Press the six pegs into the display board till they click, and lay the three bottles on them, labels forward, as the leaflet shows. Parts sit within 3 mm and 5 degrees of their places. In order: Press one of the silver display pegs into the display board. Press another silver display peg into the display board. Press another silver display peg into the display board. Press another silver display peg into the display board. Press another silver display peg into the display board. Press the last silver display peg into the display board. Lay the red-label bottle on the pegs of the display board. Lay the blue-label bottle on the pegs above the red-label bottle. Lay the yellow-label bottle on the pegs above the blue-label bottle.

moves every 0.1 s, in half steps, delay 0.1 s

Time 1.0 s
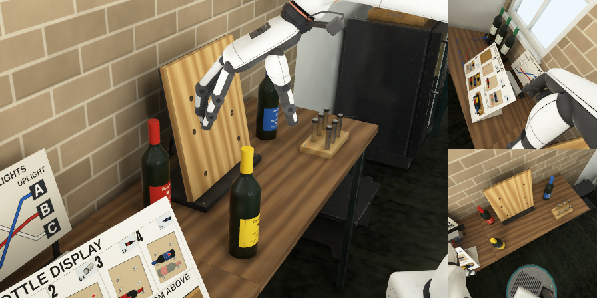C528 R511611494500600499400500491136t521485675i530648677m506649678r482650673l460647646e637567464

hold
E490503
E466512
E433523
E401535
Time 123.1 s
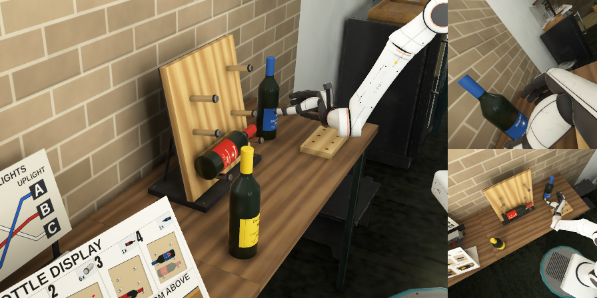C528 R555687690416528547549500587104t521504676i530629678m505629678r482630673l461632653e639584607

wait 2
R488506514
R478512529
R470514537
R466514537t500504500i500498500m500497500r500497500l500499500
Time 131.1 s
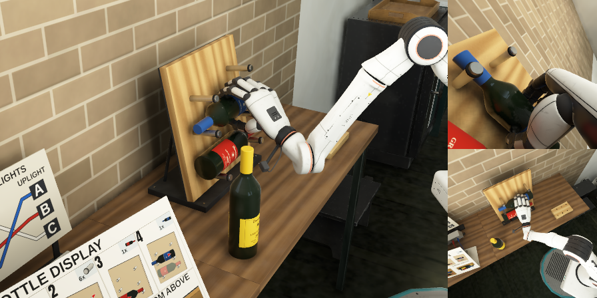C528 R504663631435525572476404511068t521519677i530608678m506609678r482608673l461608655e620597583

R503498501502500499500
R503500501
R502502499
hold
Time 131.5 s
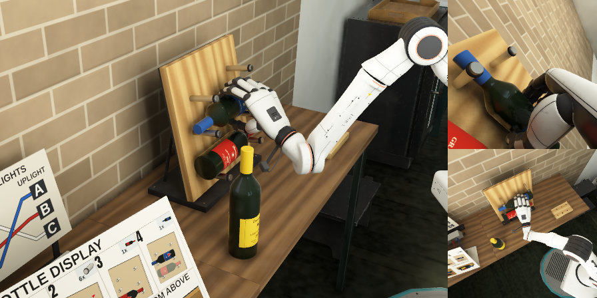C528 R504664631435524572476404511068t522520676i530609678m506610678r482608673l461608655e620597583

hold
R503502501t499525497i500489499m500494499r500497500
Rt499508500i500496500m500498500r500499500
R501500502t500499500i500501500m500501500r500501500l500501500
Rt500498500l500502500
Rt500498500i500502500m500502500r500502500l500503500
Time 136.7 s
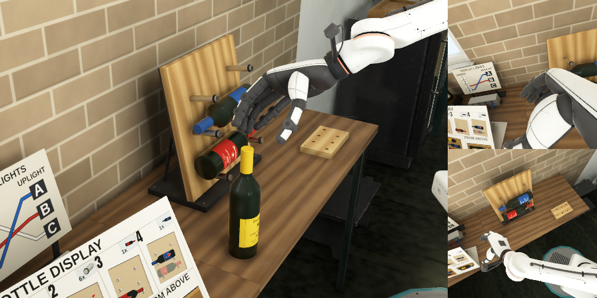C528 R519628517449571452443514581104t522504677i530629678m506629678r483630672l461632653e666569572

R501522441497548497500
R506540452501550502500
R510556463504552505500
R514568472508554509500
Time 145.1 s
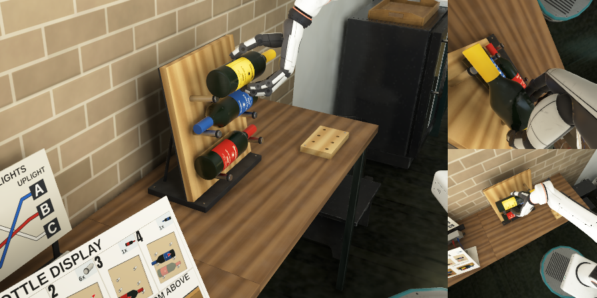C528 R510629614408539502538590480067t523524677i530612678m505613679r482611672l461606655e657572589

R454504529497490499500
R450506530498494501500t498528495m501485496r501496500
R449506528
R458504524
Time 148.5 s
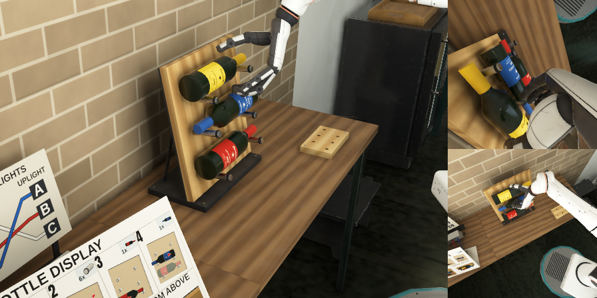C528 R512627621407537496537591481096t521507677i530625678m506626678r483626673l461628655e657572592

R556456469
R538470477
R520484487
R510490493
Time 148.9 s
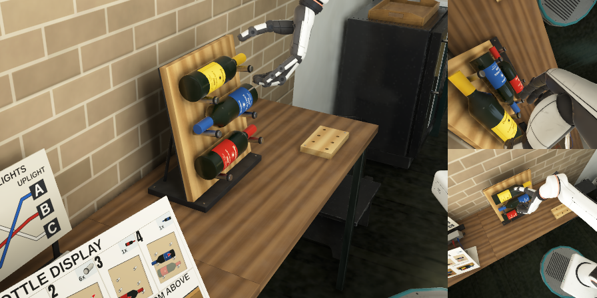C528 R521621616407537496537591481097t521507677i530625678m506625678r483626673l461628655e666569589

R506496498
hold
hold
hold
hold
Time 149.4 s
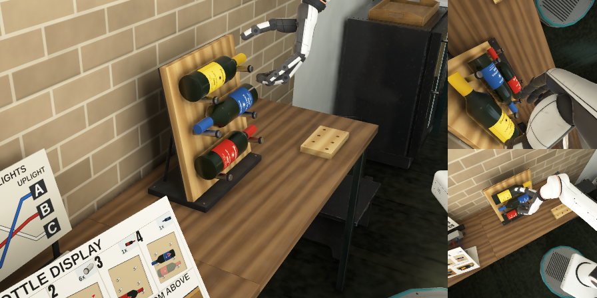C528 R521620615407538496538591481096t521507677i530625678m506625678r483626673l461628655e666569589

hold
R501498497
hold
hold
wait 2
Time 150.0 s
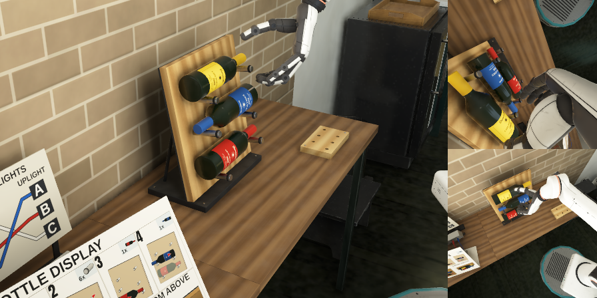C528 R521620615407538496538591481096t521507677i530625678m506625678r483626673l461628655e666569588

hold
hold
hold
hold
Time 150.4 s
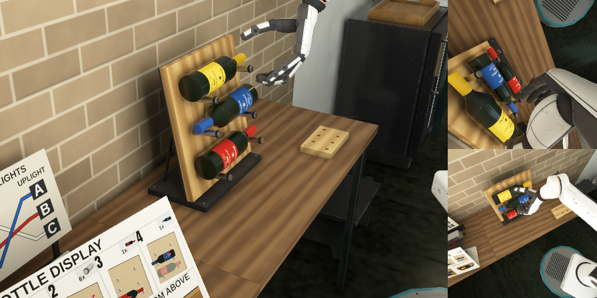C528 R521620615407538496538591481096t521507677i530625678m506625678r483626673l461628654e666569588

hold
hold
hold
hold
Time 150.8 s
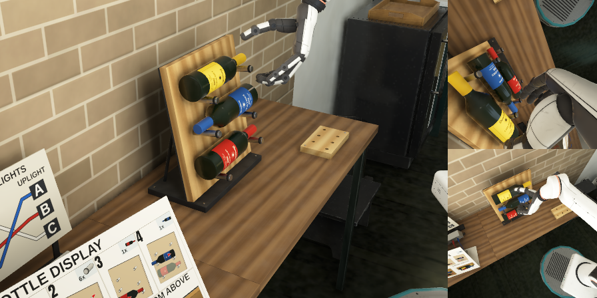C528 R521620615407538496538591481096t521507677i530625678m506625678r483626673l461628655e666569588

done
